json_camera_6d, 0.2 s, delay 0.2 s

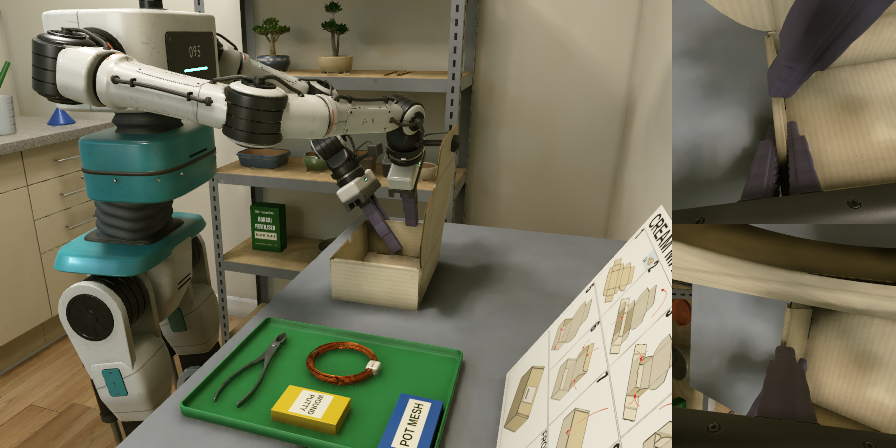R 157 -10 1165, 16 70 69, -28 70 -65, 0. L 128 43 1204, 56 83 8, -32 31 -90, 9. Base. Camera 454, -1 -95 -32
{"right": {"position": [0.157, -0.010, 1.165], "rotation": [0.947, 0.094, -0.307, -0.281, 0.705, -0.651], "gripper": 0.000}, "left": {"position": [0.128, 0.043, 1.204], "rotation": [0.767, -0.470, -0.437, -0.322, 0.308, -0.896], "gripper": 0.009}, "base": [0.000, 0.000, 0.000]}

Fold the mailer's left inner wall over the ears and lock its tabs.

{"right": {"position": [0.154, 0.016, 1.168], "rotation": [0.947, 0.098, -0.307, -0.289, 0.678, -0.676], "gripper": 0.000}, "left": {"position": [0.129, 0.039, 1.201], "rotation": [0.769, -0.468, -0.436, -0.326, 0.300, -0.897], "gripper": 0.004}, "base": [0.000, 0.000, 0.000]}
